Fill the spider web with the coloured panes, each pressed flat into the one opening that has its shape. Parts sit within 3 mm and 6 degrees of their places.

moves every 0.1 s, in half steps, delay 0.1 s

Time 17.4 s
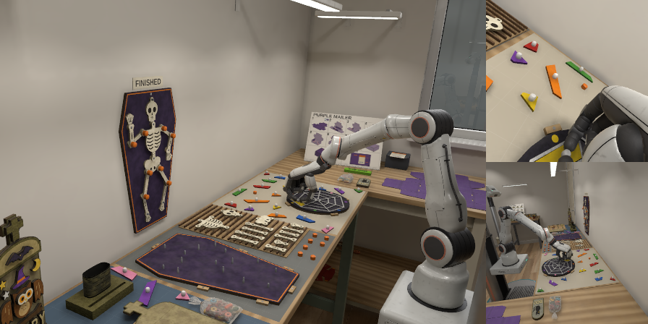C516 R566661651499600501414498551000t524552654i526581656m509562595r485559584l469558577e645556555

R502512498i500497499
Rm500500499r500500499l501500499
Rt501503500m500500498r500501498
hold
R502504498t500501500i500499500m500500501r500500501l500501500
R502498498t500499500i500501500l500500501
R500498498t500498500
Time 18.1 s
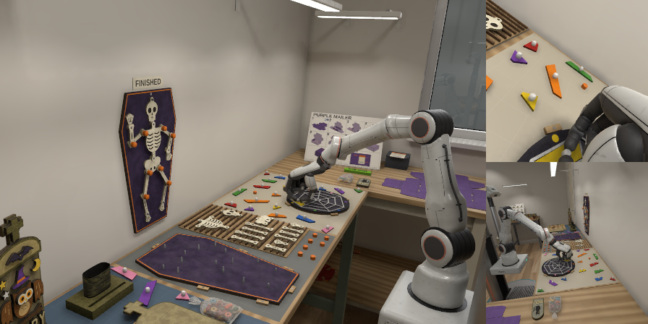C516 R567661651499600501414499551000t524552654i526581655m509562595r486559584l469558576e645556555

R498498500t500497500i500502500
Rt500497500i500503500
Rt500497500
R502498498t500497500
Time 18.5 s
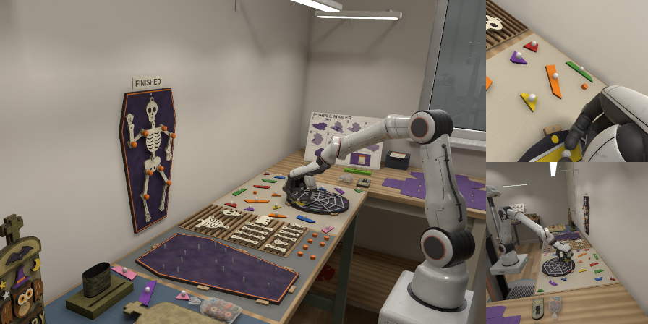C516 R566661651499600501414499551003t524548654i526584655m509562596r486559585l469557577e645556555

Rt500499500
hold
Ri499501500m500500504r500500503l500500502
Rt500499501i499502501m500499507r500498504
R502490500m500500507r500497505l500500502
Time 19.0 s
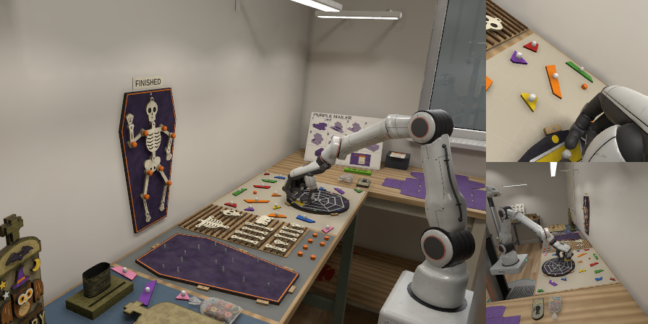C516 R566661651499600501414499551006t524547654i526585656m509562596r486559586l469557577e645556555

R500480500m500500503r500499504l501500502
R500468498m499500502r500500503l501500502
R496460496m499500502r500500502l501500502
R475460490500504500500r500500502l500500502
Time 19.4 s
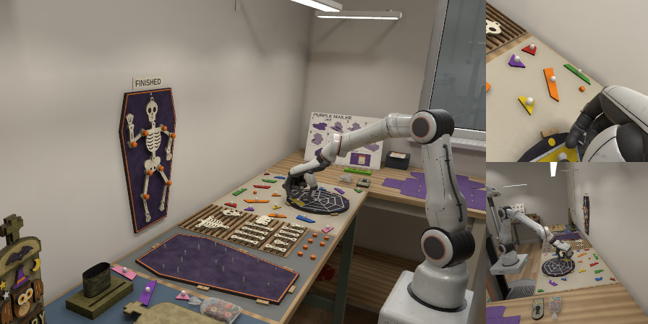C516 R566657651499600501414499551007t524546655i525587657m509562603r486557591l469557580e646555554

R450470482500508500500m500500502
R419482471500512498500l500499502
R396494463500516498500r500500501
R380500458500518498500m500501501l501499501
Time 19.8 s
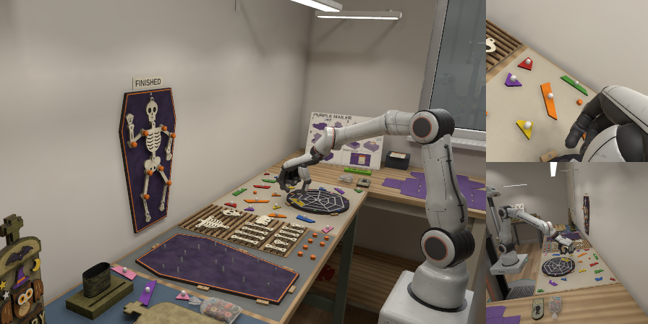C516 R556651647499600501417499555007t524546655i525588657m509561605r486557593l469557583e643555552

R380506460500518500500l501499501
R384512460500516500500l501499501
R398518463500514500500
R423518473500512502500
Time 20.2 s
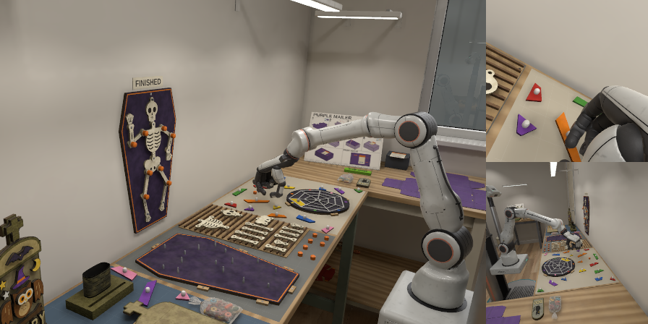C516 R531652638501600500425501566008t524546655i525588657m509562605r486557594l470556584e632559554

R454512484502508502500
R481504492
hold
hold
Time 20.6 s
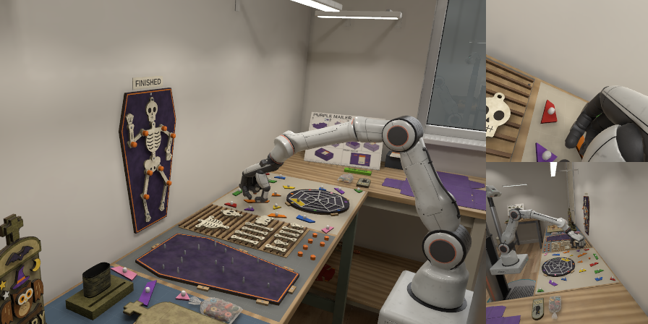C516 R519655634502600500429501571008t524546655i525588657m509562605r486557594l470555584e625562554

hold
R498506496
R493514491498502502500
R489520487
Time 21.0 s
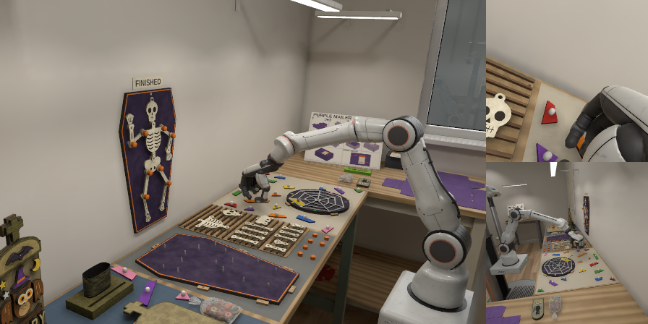C516 R518656634501600500429500570008t524546655i525588657m509562605r486557594l470555584e625562554

R487520485500502502500t500502500i500498500
R491522489t500503499i500498499m500500499r500500499l500500499
R497520494t500502500i500498500m500501500r500501500l500500501
R502514498t500501499i500498499m500500499r500500499l501500500
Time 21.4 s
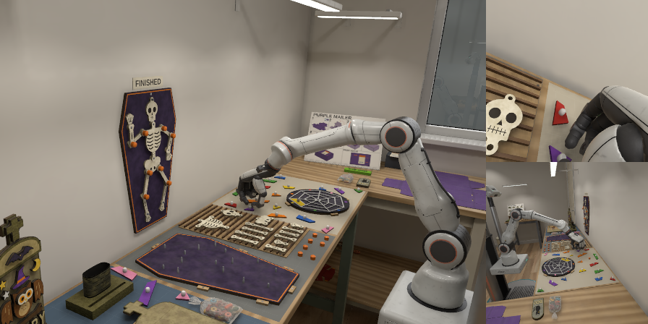C516 R516660631500600500430500571006t524547655i525587657m509562605r486557594l470555584e623563554

R502506500t501502499i501497499m500500497r500501497l501501498
Rt500499500i500499500m500500501r499500500l501500500
Rt500501500i500498500m499500500r500500499l500500499
Rt500501501i500499501m500500502r500500502l500500502
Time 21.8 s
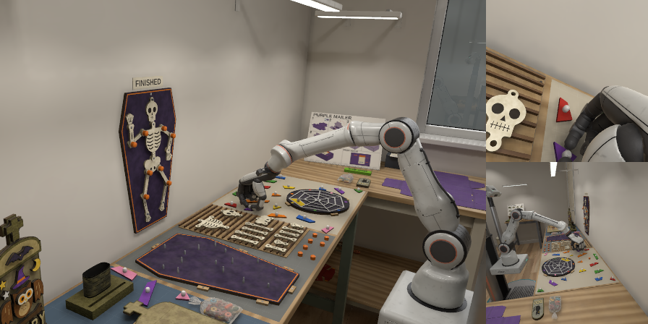C516 R516663631500600500430500571003t524549654i526585656m509562604r486557593l470556584e622563555

Rt500504500i500495500m500500501l500500501
Rt500504500
Rt500500499i500499500
Rt500502499i500498498m500500499r500500498l500500498
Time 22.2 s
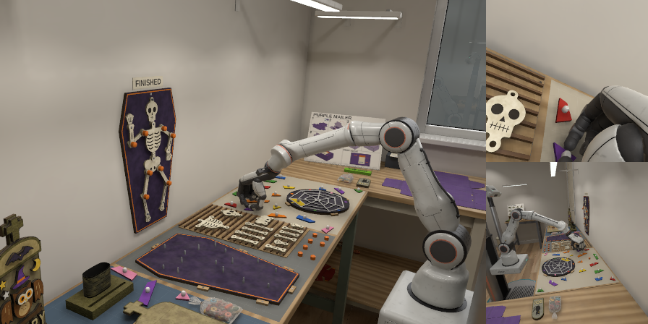C516 R516662631500600500430500571001t524550655i525583657m509561605r486557594l470556585e622563555

Ri501497497m500500496r500500496l501500496
Rt501504499i501496498m500500495r500500496
Rm500500495r500500496l501501496
Rm500500495r500500496l501501496
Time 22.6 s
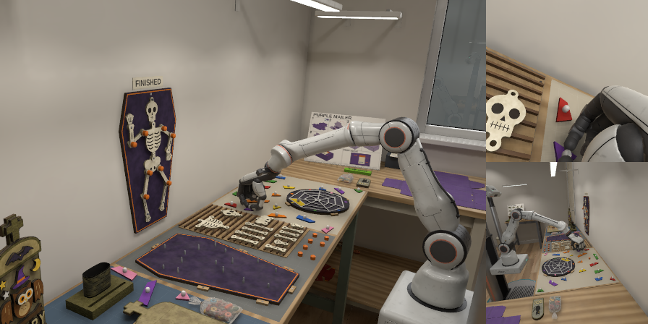C516 R516663631500600500430500571000t525551654i526581655m509561601r486557590l470556581e622563555

Rt500503499i500497500m500500496r500500496
Ri500497499m500500496r500501496l500501497
Rt500504498m500500496r500501496l500501497
R502490498m500500496r500501496l500501497
